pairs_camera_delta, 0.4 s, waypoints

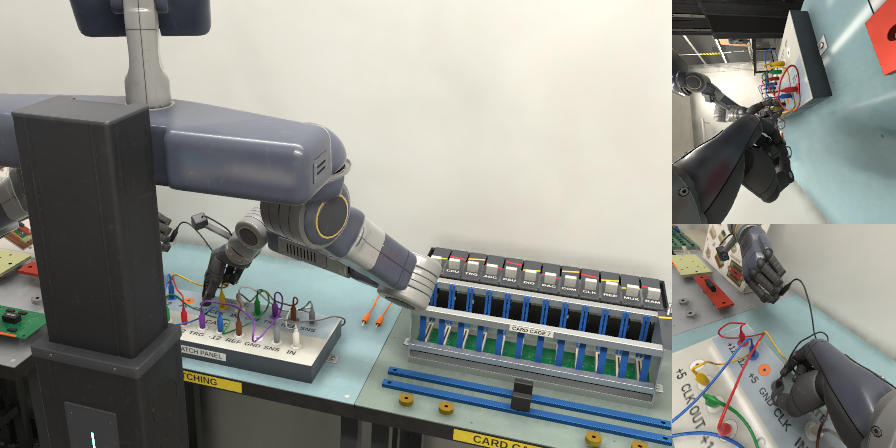R -265 143 1506, -41 88 23, -20 -33 92, 13, tips 15 27 124, 15 66 125, 7 43 74, -10 41 64, -21 39 59. L -365 47 1636, 73 47 49, -33 -38 87, 0, tips 18 -37 106, 20 -51 108, 6 -45 63, -10 -43 56, -22 -42 51. Base. Camera 787, 1 -92 -39

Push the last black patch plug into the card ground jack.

R: position x=+12 y=-30 z=-11 grip=-1 thumb thumb_x=+0 thumb_y=+0 thumb_z=+0 index index_x=+0 index_y=+0 index_z=+0 middle middle_x=+0 middle_y=+0 middle_z=+0 ring ring_x=+0 ring_y=-1 ring_z=+2 little little_x=+1 little_y=+0 little_z=+0 | L: position x=+0 y=+0 z=+0 thumb thumb_x=+2 thumb_y=-4 thumb_z=-1 index index_x=+0 index_y=+5 index_z=-3 middle middle_x=+0 middle_y=+1 middle_z=+0 ring ring_x=+0 ring_y=+0 ring_z=+0 little little_x=+0 little_y=+0 little_z=+0
